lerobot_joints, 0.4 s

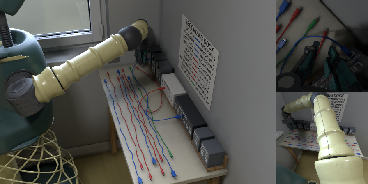R joints 107 -6 61 68 -61 -70 -43, 794 259 837, 0 0 -100, 95 30 0, 23. Torso joints 534. Base. Camera 76 -1419 1904, 31 75 -59, 92 -38 0
{"j1.pos": 107.2, "j2.pos": -5.6, "j3.pos": 61.2, "j4.pos": 68.3, "j5.pos": -61.0, "j6.pos": -69.8, "j7.pos": -43.3, "grip.pos": 21, "t1.pos": 533.7, "forward.pos": 0.0, "left.pos": 0.0, "turn_left.pos": 0.0}

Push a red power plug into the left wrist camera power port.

{"j1.pos": 105.5, "j2.pos": -6.0, "j3.pos": 59.6, "j4.pos": 68.2, "j5.pos": -61.6, "j6.pos": -67.7, "j7.pos": -43.1, "grip.pos": 21, "t1.pos": 533.4, "forward.pos": 0.1, "left.pos": 0.0, "turn_left.pos": 0.0}
